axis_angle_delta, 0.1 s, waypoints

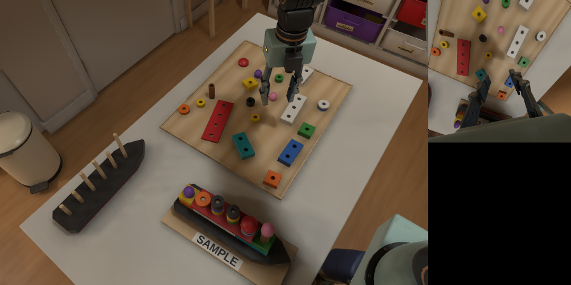R 429 -286 173, 0 0 -100, -70 -71 0, 54. Base. Camera 218 230 767, 35 -42 -83, -79 -61 -2

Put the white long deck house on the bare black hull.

position: -0.5 -4.2 -3.0; rotation: -0.02 0.01 -1.00 17.3
base: 0.0 0.0 0.0
